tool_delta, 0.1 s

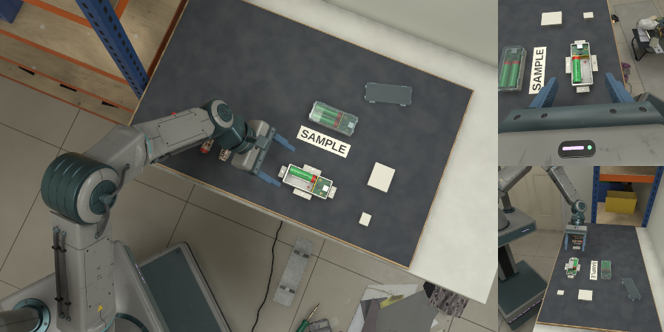R 76 1262 239, 68 67 -30, -39 -2 -92, 79. Camera 1347, 0 98 18, 100 0 0

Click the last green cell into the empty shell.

R462499458499499500503
